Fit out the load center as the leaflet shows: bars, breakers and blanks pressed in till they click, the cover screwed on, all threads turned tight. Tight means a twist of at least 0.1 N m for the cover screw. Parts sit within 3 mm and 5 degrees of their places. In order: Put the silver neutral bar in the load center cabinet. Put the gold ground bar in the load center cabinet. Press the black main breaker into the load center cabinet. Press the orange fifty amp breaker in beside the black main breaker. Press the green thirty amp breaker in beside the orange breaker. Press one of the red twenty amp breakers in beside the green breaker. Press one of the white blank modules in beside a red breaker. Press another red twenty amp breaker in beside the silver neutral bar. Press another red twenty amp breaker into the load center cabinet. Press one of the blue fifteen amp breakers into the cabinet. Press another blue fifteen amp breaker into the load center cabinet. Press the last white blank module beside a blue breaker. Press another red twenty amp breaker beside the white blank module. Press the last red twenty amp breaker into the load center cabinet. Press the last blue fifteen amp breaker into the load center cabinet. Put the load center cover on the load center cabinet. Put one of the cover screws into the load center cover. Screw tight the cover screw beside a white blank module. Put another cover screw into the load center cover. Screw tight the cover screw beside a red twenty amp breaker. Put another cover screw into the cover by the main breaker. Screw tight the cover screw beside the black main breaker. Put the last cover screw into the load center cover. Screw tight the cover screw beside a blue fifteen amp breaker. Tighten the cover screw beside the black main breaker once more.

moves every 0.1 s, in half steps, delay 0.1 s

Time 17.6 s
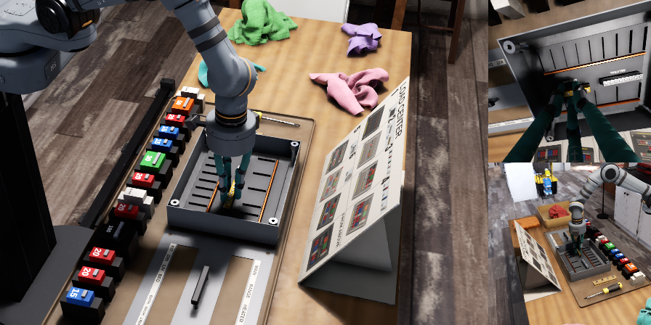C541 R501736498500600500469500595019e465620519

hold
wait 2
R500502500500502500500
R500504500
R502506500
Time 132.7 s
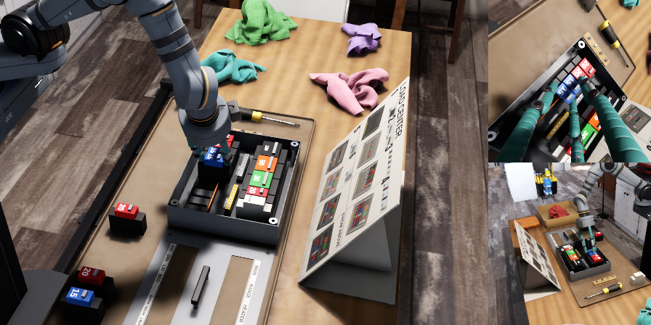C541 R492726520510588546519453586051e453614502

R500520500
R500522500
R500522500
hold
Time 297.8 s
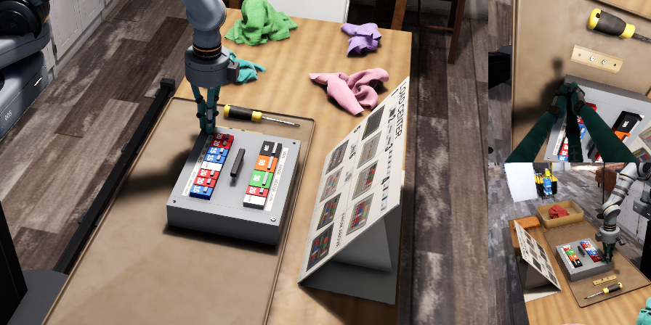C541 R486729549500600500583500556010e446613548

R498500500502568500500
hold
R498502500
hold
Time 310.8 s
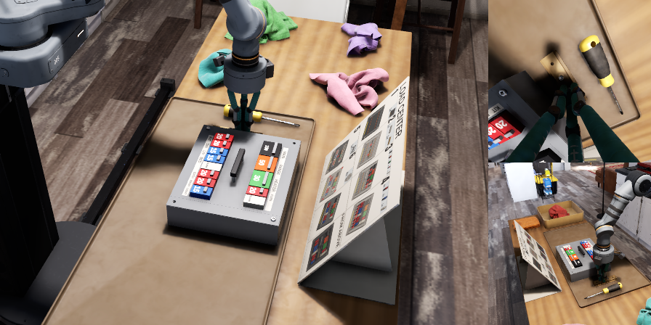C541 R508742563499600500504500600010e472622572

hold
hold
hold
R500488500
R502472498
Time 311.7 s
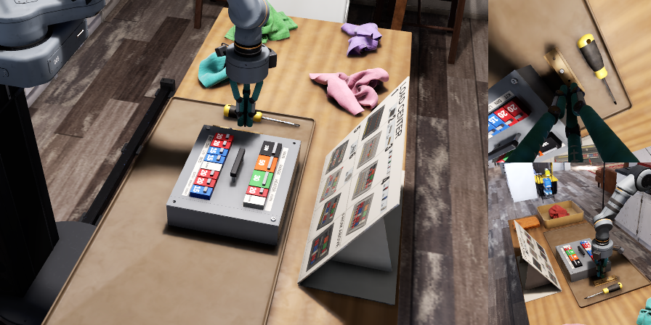C541 R510733561500600500504500600009e470617571

R527476476500464500500
R525486478500442500500
R529488477500428500500
R532490473500422500500
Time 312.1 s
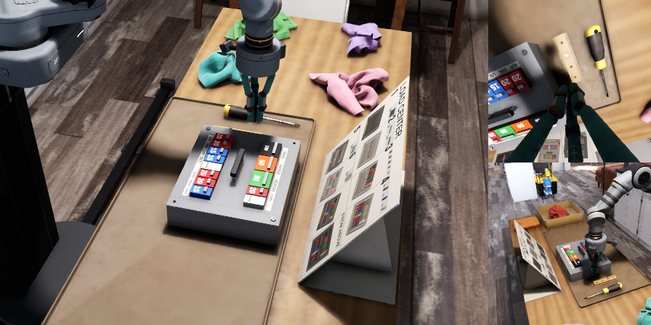C541 R516726556499600500473500596009e472616566

R536494468500418500500
R539496466500418500500
R547496461500418498500
R549500460502420498500
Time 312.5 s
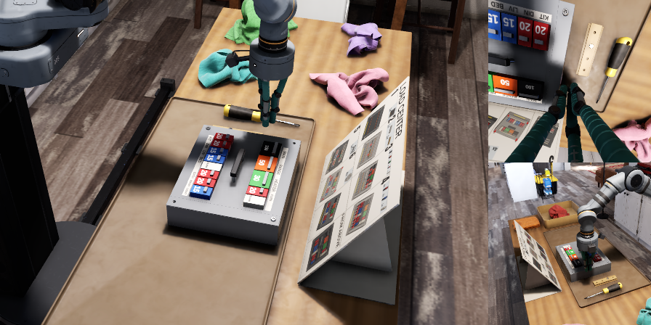C541 R523725550499600500427500568009e475619561

R547502461500426500500
R541500464500434500500
R534500473500446498500
R527500480500458498500
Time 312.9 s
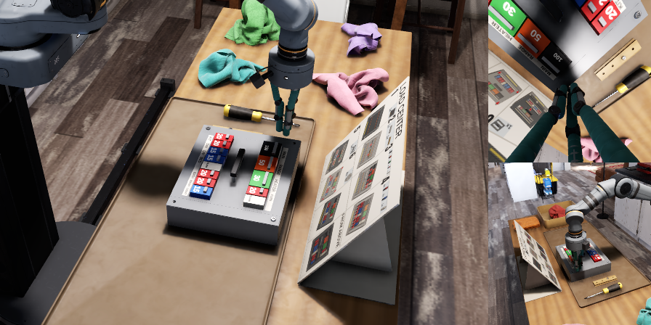C541 R534724541499600500401499515009e481630552

R518500485500472498500
R511500490500484500500
R504500497500492500500
R502500500
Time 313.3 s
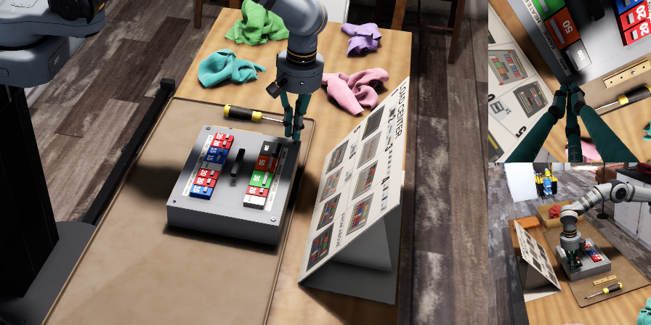C541 R537725538499600500400499496009e483633550

hold
hold
hold
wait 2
R502504498
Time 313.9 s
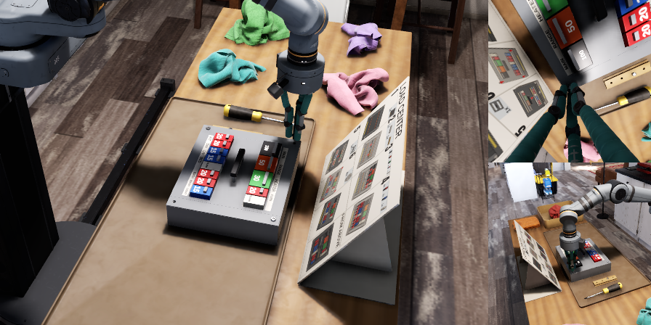C541 R538725538500600500400500495009e483634550

R504508497
R504510497502500500500
R502510498
R500506500
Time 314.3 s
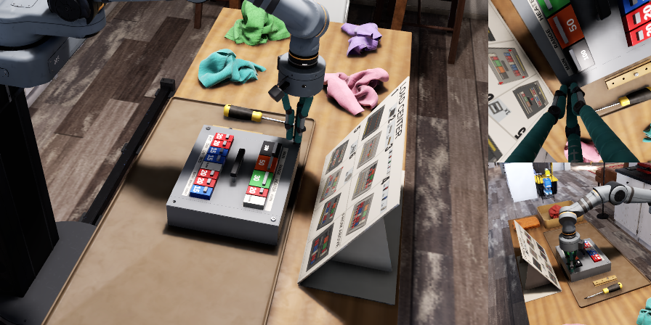C541 R538726538500600500400500495009e483635549

hold
hold
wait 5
R500502498
R500504498
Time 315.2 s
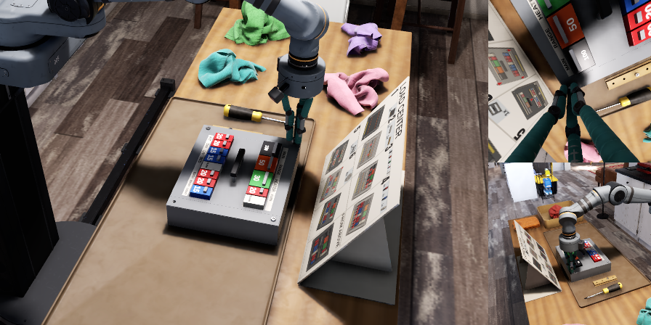C541 R538727538500600500400500495009e483636549

R500506500
R502508500
R500510500
R500508500
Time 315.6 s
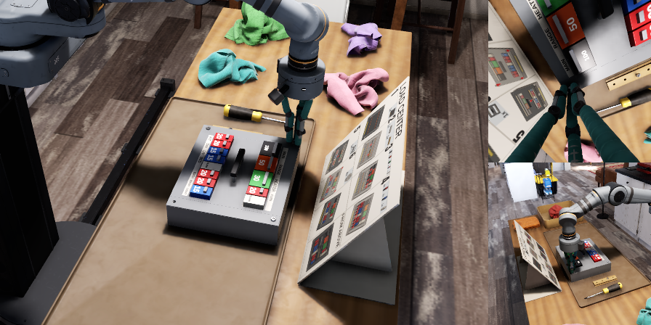C541 R538728537500600500400500495009e483637549

R500508500
R500508498
R500500500
R500500498
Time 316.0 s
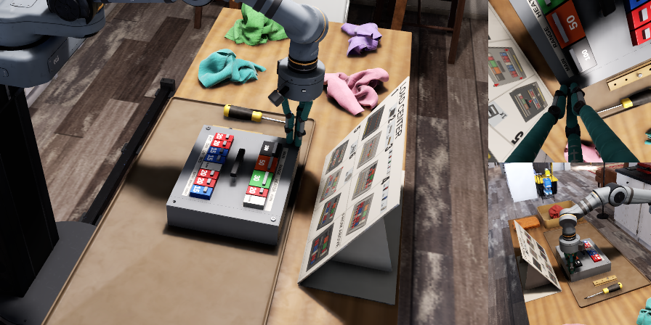C541 R538729538500600500400500495009e484637549

hold
hold
hold
hold
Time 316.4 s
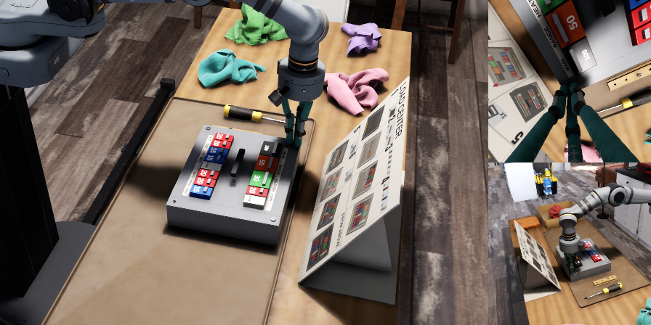C541 R538729538500600501400500495009e484637549

R499502496498516500500
R499504496498538500500
R499504496500568500500
R499504496500596500500
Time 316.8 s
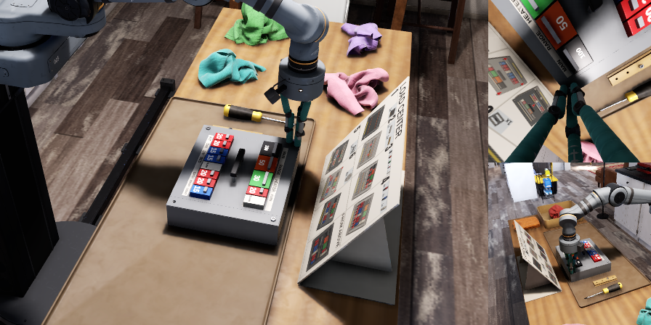C541 R538729538500600500401500515009e484637549

R499504496500608500500
R499504496500612500500
R499504496500612500500
R499504496500612500500
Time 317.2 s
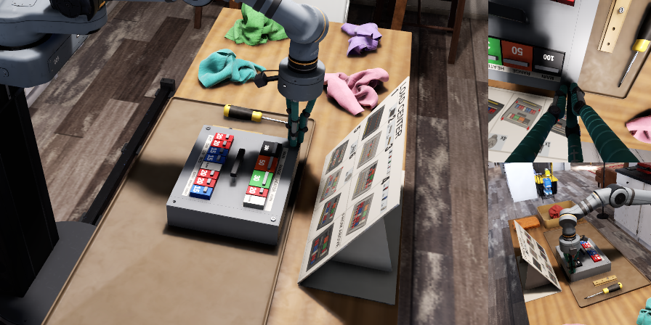C541 R538729538500600500450500587009e484638551

R499506496500612500500
R499506496500612500500e498518510
R499506496500612500500
R499506496500612500500
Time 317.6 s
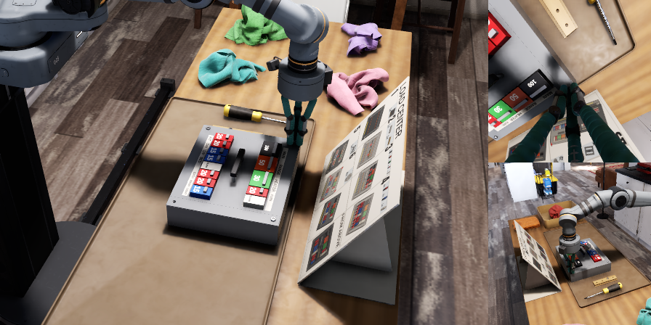C541 R538729538500600500520500598009e484640553

R499506496500612500500
R499506496500612500500
R499506496500612500500e495524509
R499506496500612500500
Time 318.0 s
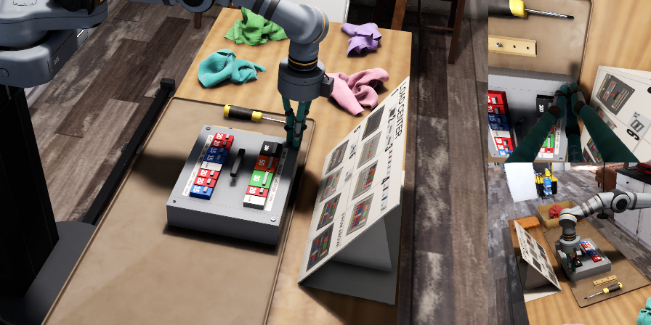C541 R538729538500600500586500550009e483643554

R499506496500610500500
R499506496500612500500
R497506496500612500500
R497506496500612500500e499524504
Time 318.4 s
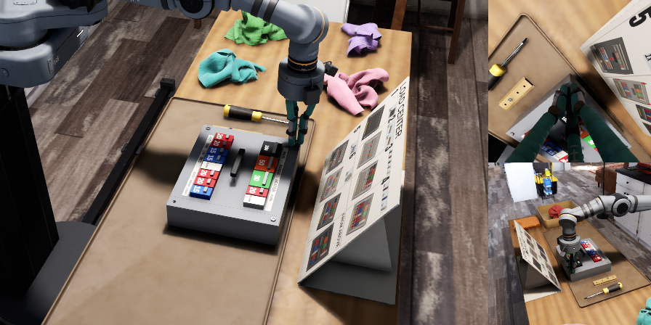C541 R539729538500600500595500470009e483648555

R497506496500612500500
R497506496500614502500
R497506496500612502500e500530500
R497506496500612500500
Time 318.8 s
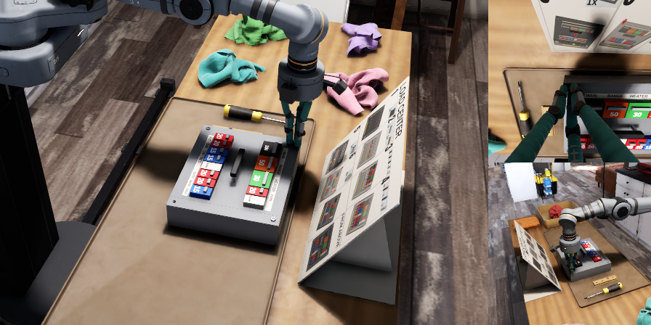C541 R539729538500600500542500409009e483652556

R497506496500612500500e498510500
R497506496500604502500
R497506496500566502500
hold
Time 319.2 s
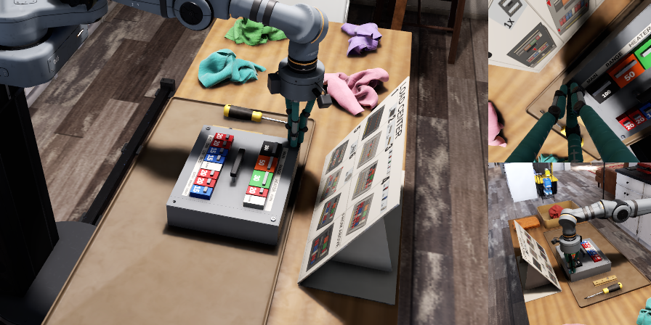C541 R539729538500600500468500405009e483655556

hold
hold
R500500500500500500500
hold
hold
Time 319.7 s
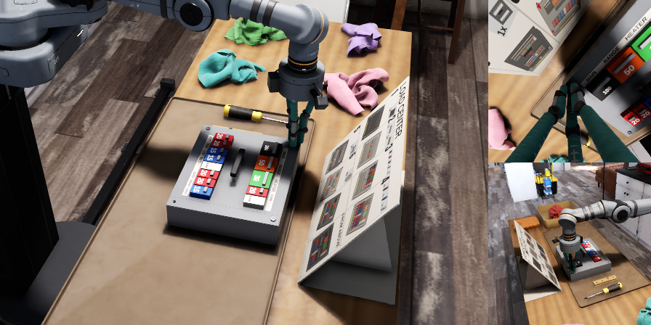C541 R539729538500600500464500407009e482655556

hold
R500502498498452500510
R497504496498402500506
R497504496500382502500
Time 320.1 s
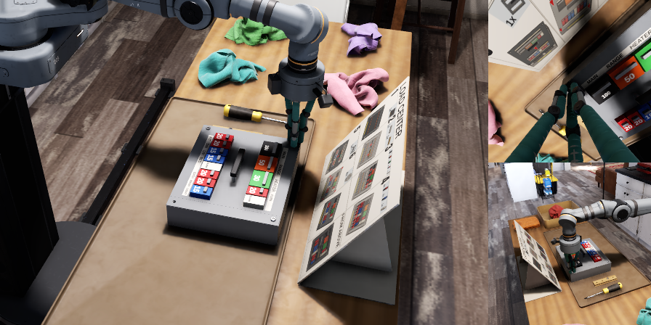C541 R538729538500600500488500401012e483655557

R500500498500380502500
R502500498500378500500
R500500500500380500500e500480498
R500500500500382500500
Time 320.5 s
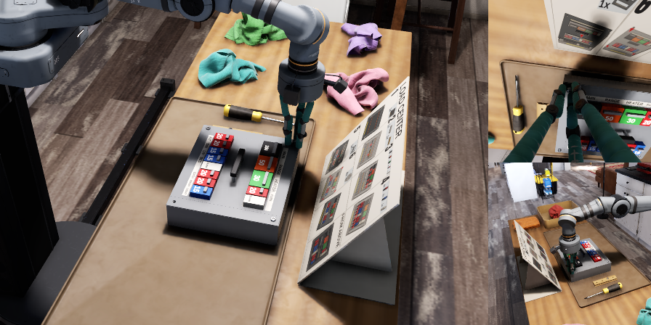C541 R538729537500600500570500429016e483649555

R502500500500380500500
R500500500500380500500
R498500500500382500500
R498500500500380500500e503486493
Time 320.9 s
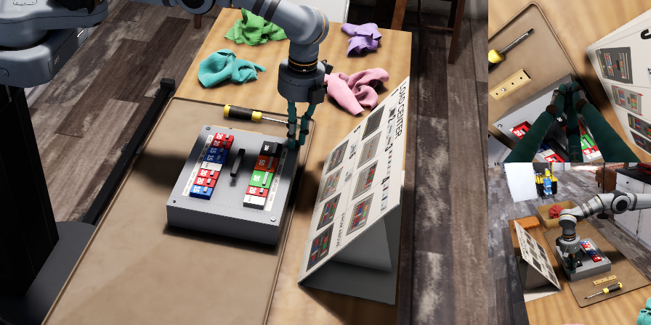C541 R538729537500600500598500521016e483643554

R500498500500380500500
R502498500500382500500
R500500500500382502500
R500500500500380502500
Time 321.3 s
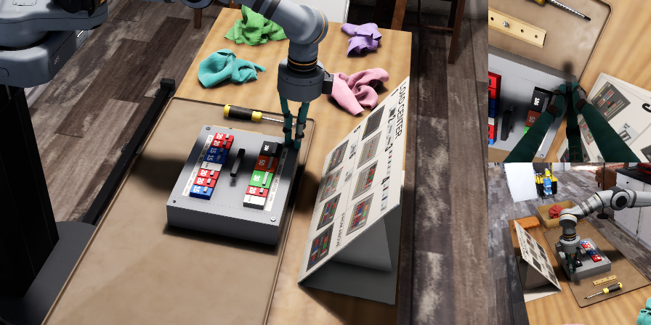C541 R538729537500600500544500590016e483640553

R500500500500382500500
R500500500500382500500
R500500500500380500500
R500500500500380500500
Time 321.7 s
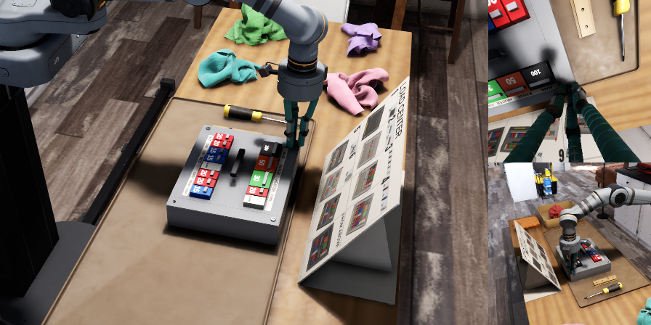C541 R538729537500600499469501595016e484638551

R500500500500380502500
R500500500500382502500
R500500500500382500500
R500500500500380500500
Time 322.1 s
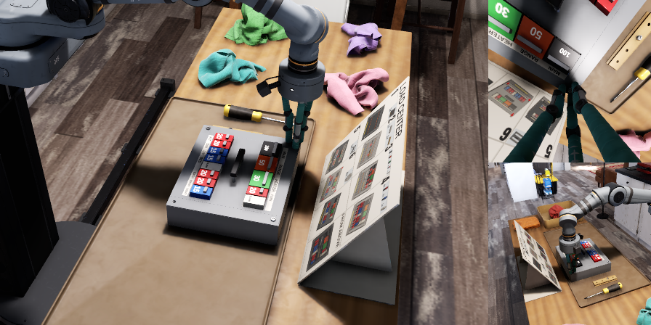C541 R538729537500600500406500535016e484637548

R500500500500380500500
R500500500500380500500
R500500500500388500500
R500500500500430500500
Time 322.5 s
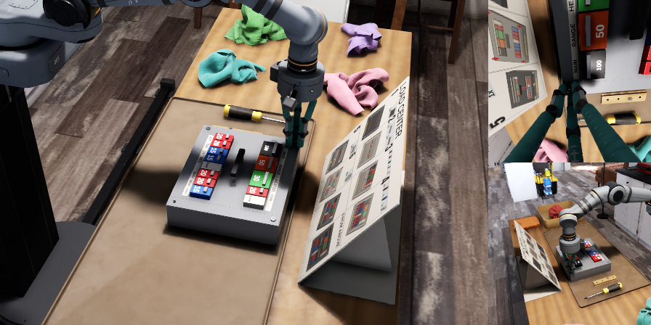C541 R538729537500600500414500449016e483636547

R500500500500474500500
hold
hold
R500500500500502500492
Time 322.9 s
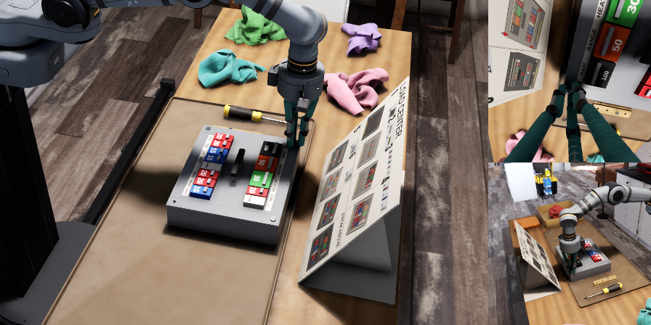C541 R538729537500600500427500432016e483637546

hold
hold
R502500500
hold
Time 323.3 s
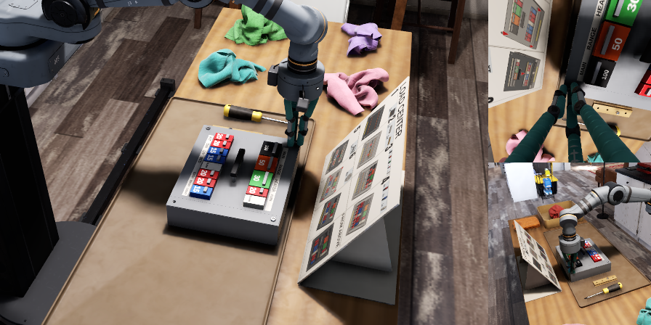C541 R538729538500600500426500432010e483637546

hold
R500500498500508500497
R500500498500550500497
R500500498500594500497
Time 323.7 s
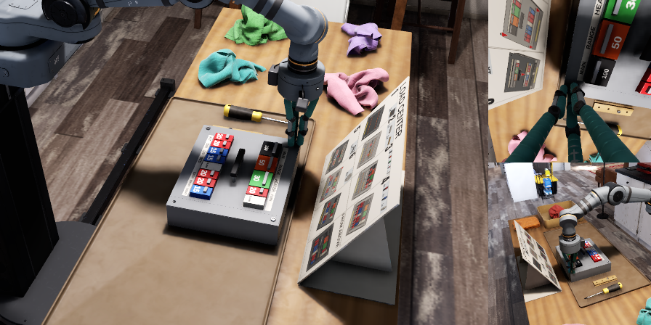C541 R538729538500600500417500445009e483637546

R500500498500614500500
R500500498500620500500e506502515
R500500498500622500500
R500500498500620500500
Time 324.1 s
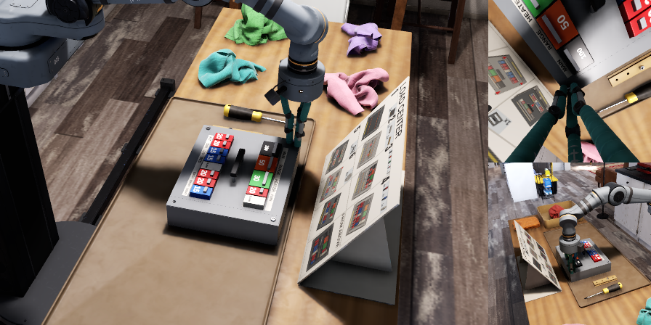C541 R538729538500600500402500518009e483637548

R499500496500618500500
R499500496500618500500
R499500496500620500500
R500500498500620500500
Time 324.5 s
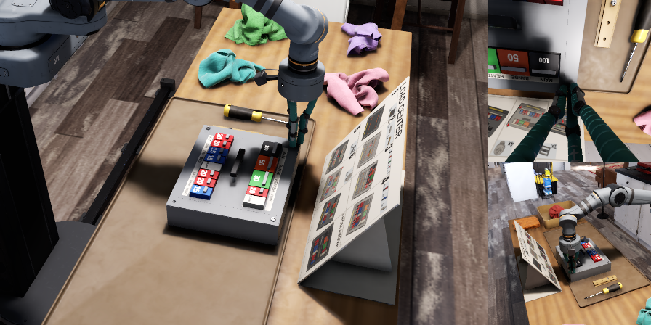C541 R538729538500600500452500588009e484638550

R500500498500620500500
R499500496500620500500
R499500496500618500500
R499500496500618500500e496518511
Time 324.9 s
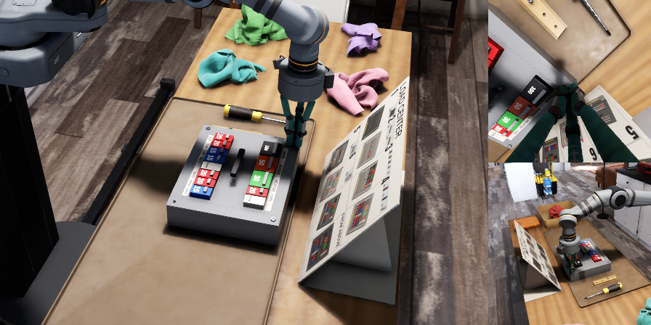C541 R538729538500600500539500592009e484640552

R499500496500620498500
R499500496500620498500
R499500496500620500500
R499500496500620500500
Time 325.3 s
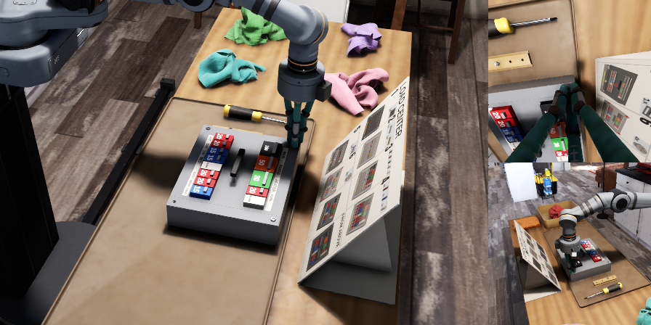C541 R538729538500600500596500527009e483643554

R499500496500620500500e499528506
R499500496500620500500
R499500496498620500500
R499500496498620500500
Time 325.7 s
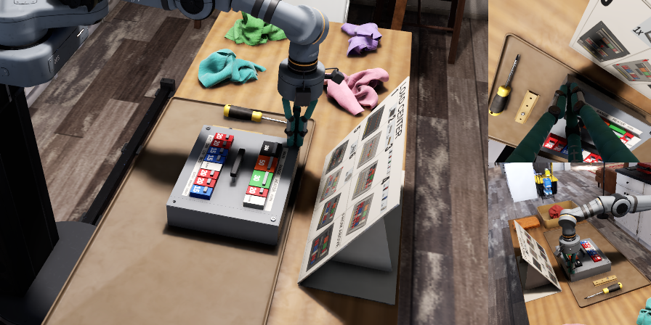C541 R539729538500600500574500433009e483649556

R499500496500618500500
R499500496500618500500
R499500496500620500500
R499500496500612500500
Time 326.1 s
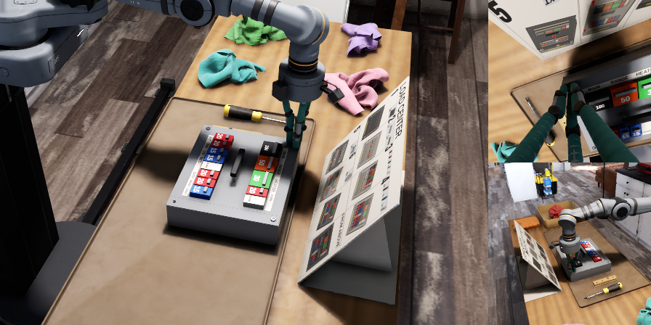C541 R539729538500600500505500400009e483652556

R499500496498570500500
R499500496498524500500
hold
R499500496500500500500
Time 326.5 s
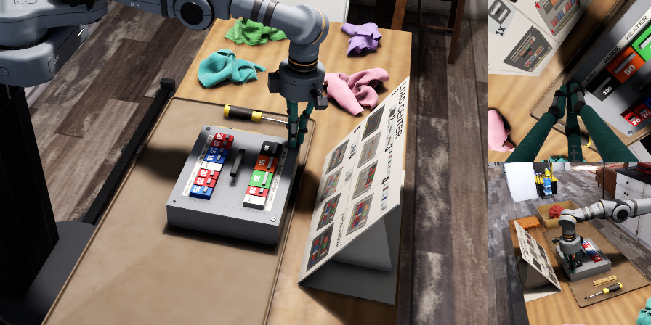C541 R539729538500600500463500407009e483655556

R500500500
hold
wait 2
R500500498500450500506
R499500496500400500500
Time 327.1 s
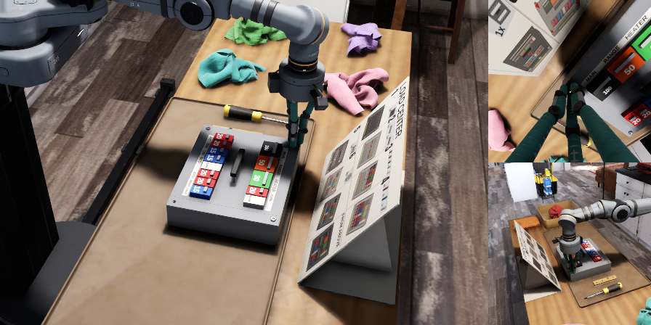C541 R539729538500600500463500407009e483655556

R499500496500382500500
R500500498500380500500
R500500500500380500500
R500500502500382500500e498482500
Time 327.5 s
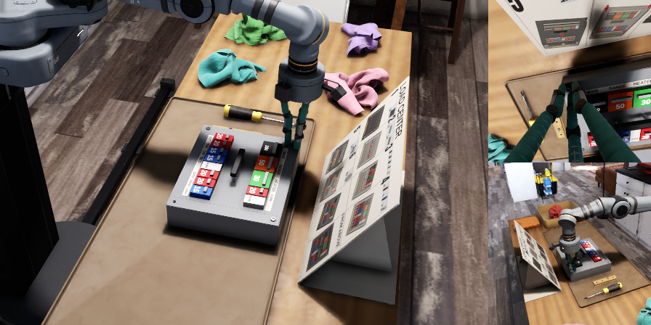C541 R538729537500600500542500409016e483650555

R500500500500380500500
R500500500500380500500
R502500500500382500500
R500500500500382500500
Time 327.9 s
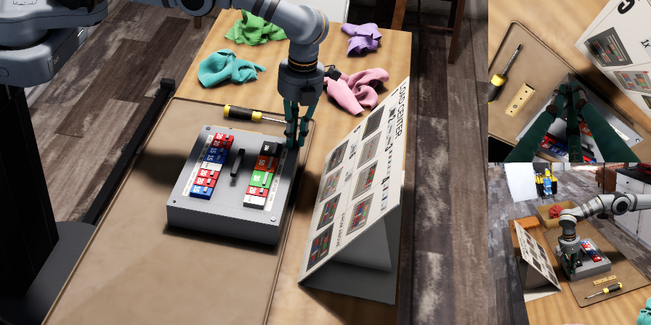C541 R538729537500600500599500487016e483644554

R500500500500380500500
R500500500500380500500
R500500500500380500500
R500500500500380502500
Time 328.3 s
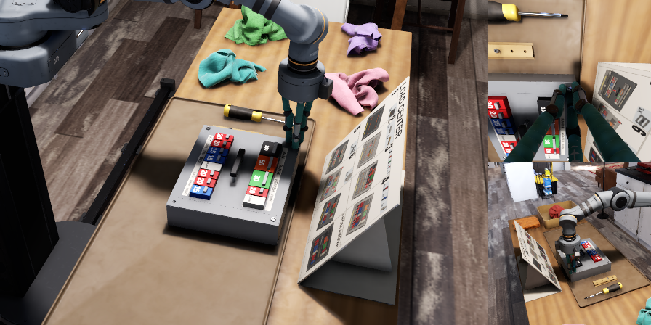C541 R538729537500600499571500570016e483639553

R500500498500382502500
R500500500500382502500e501496494
R500500500500380500500
R500500502500380500500
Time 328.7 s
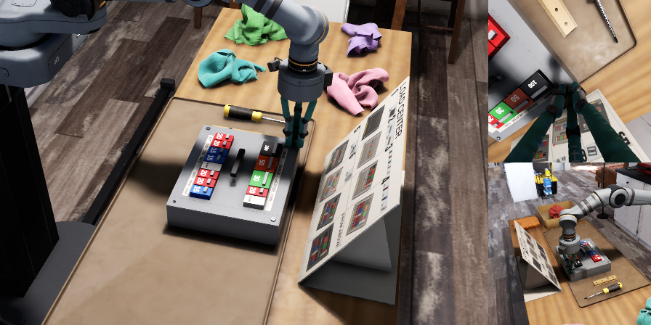C541 R538729537500600500502500600016e484638551

R500500500500380500500
R500500500500380502500
R500500500500380502500
R500500500500380500500
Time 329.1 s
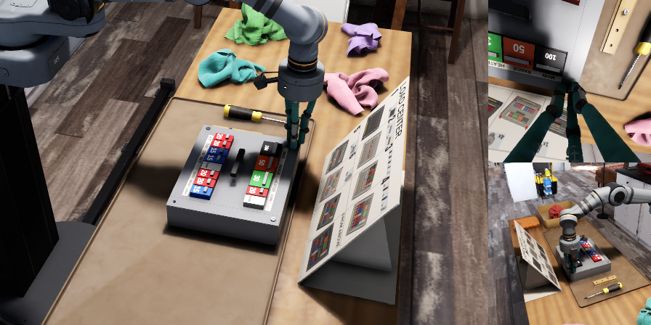C541 R538729537500600500416500554016e484637549

R500502500500382500500
R500500500500382500500
R500500498500382500500
R502502498500388500500
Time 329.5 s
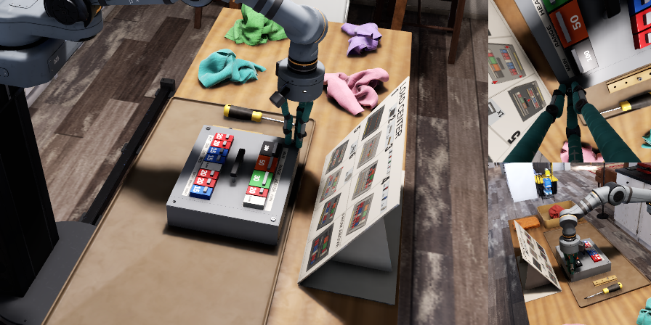C541 R538729538500600500402500480016e483637547

R500502500500430500500
hold
R502500500500496500500
hold
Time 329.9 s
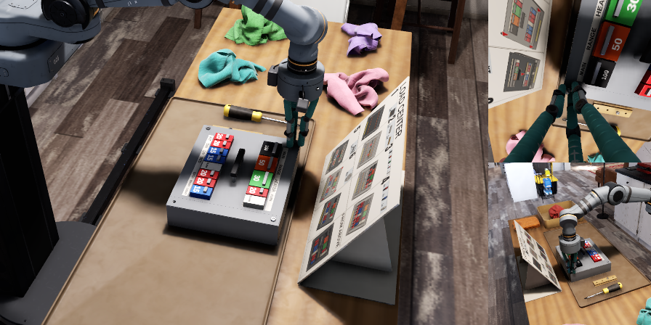C541 R538729537500600500426500432016e483637546

hold
R498500500500502500492
hold
R500502502500500500500
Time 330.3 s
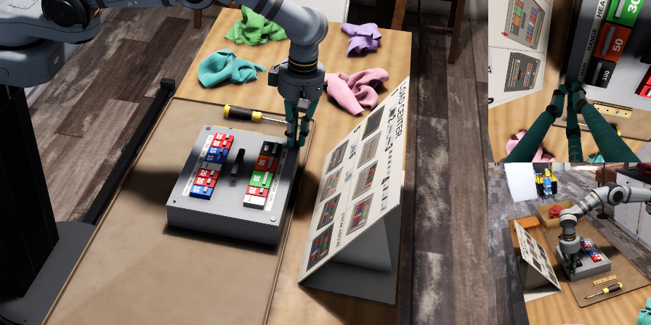C541 R538729537500600500426500432014e483637546

hold
hold
R500500498500500500497
R500500498500508500497
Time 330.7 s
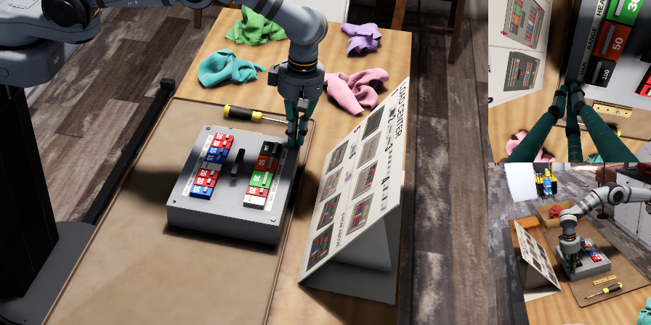C541 R538729538500600500426500432010e483637546

R500500498500550500497
R500500498500594500500
R500500498500616500500
R500500498500620500500
